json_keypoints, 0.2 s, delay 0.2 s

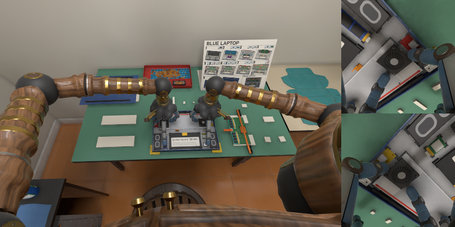R 510 -274 30, -1 1 -100, 14 99 0, 57, tips 0 -38 179, 146 0 158, 0 38 179, -142 0 161. L 543 -55 32, -1 0 -100, 14 99 0, 57, tips 0 39 179, 142 0 161, 0 -38 179, -145 0 158. Base. Head -10 58. Camera 105 -14 816, 52 -9 -85, -17 -98 0
{"right": {"points": [510.6, -274.8, 150.5, 504.6, -312.1, 30.3, 515.4, -236.0, 30.7], "thumb": [0.0, -38.4, 179.0], "index": [146.0, -0.2, 157.7], "middle": [-0.1, 38.0, 179.0], "ring": [-141.6, -0.1, 161.5]}, "left": {"points": [543.4, -55.1, 151.8, 548.2, -16.4, 32.0, 537.3, -93.0, 31.7], "thumb": [0.0, 38.6, 178.6], "index": [141.9, 0.0, 161.2], "middle": [-0.3, -38.3, 179.0], "ring": [-145.2, 0.0, 158.4]}, "base": [0.0, 0.0, 0.000], "head": [-0.175, 1.013]}

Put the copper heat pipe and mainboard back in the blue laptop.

{"right": {"points": [510.7, -274.8, 163.0, 504.8, -311.3, 42.8, 515.3, -237.1, 43.2], "thumb": [0.0, -37.5, 178.9], "index": [145.5, -0.2, 157.9], "middle": [-0.1, 37.8, 178.7], "ring": [-146.1, -0.1, 157.3]}, "left": {"points": [543.4, -55.7, 164.3, 548.2, -17.6, 44.4, 537.4, -92.8, 44.2], "thumb": [0.0, 37.8, 178.6], "index": [144.0, 0.0, 158.9], "middle": [-0.3, -38.2, 178.7], "ring": [-146.1, 0.0, 157.8]}, "base": [0.0, -0.1, 0.000]}
